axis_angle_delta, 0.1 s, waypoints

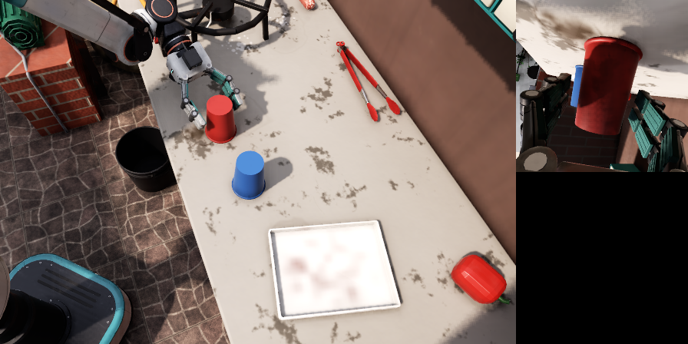R 604 -409 70, -45 -79 -43, 87 -50 1, 88. Camera 132 -673 770, 46 15 -88, 40 -92 5

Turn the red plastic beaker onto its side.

position: 0.1 0.0 0.0; rotation: -0.55 0.83 0.05 0.5; gripper: 5.5
